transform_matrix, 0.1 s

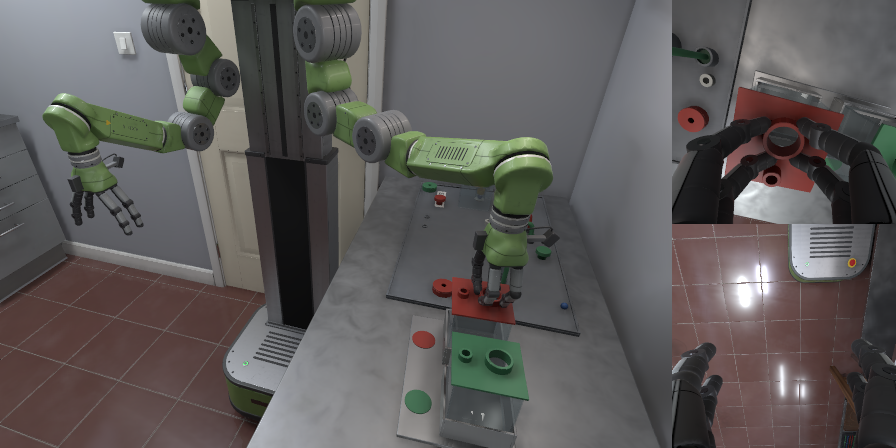R 373 -265 972, 0 0 -100, 0 100 0, 126, tips 18 -74 147, 18 74 147, -18 74 147, -18 -74 147. L 356 606 956, 1 0 -100, 95 30 1, 23, tips 18 19 146, 18 -20 146, -18 -14 145, -18 13 144. Base. Camera 982 514 1454, -81 -27 -52, -31 95 -1
right matrix: -1.000 0.000 -0.002 0.373 0.000 1.000 -0.001 -0.265 0.002 -0.001 -1.000 0.972; gripper: 0.126; thumb: 0.018 -0.074 0.147; index: 0.018 0.074 0.147; middle: -0.018 0.074 0.147; ring: -0.018 -0.074 0.147
left matrix: -0.297 0.955 0.010 0.356 0.955 0.297 0.002 0.606 -0.001 0.010 -1.000 0.956; gripper: 0.023; thumb: 0.018 0.019 0.146; index: 0.018 -0.020 0.146; middle: -0.018 -0.014 0.145; ring: -0.018 0.013 0.144
base: 0.000 0.000 0.000

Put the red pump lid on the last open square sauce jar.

right matrix: -1.000 0.000 -0.001 0.373 0.000 1.000 -0.001 -0.265 0.001 -0.001 -1.000 0.972
left gripper: 0.009; thumb: 0.019 0.014 0.144; index: 0.019 -0.013 0.143; middle: -0.018 -0.011 0.144; ring: -0.018 0.010 0.143
